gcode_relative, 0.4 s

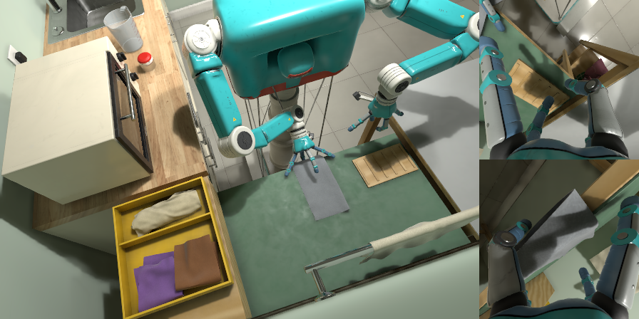R 345 -8 756, 82 7 -56, 56 5 83, 106, tips 0 -60 124, 96 0 108, 0 60 123, -96 0 109. L 297 241 870, 5 1 -100, -100 -2 -5, 28, tips 0 21 123, 96 0 109, 0 -21 123, -93 0 112. Base. Camera 775 -259 1773, -48 0 -88, 25 96 -14

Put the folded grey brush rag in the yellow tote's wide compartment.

T1 G91 G1 X-2.7 Y-0.1 Z2.1 A0.0 B0.0 C0.0 S95.0
T1 M100 (thumb) 0.0 6.1 0.0
T1 M100 (middle) 0.0 -5.0 -0.5
T2 G91 G1 X0.0 Y0.0 Z0.0 A0.0 B0.0 C0.0 S27.7
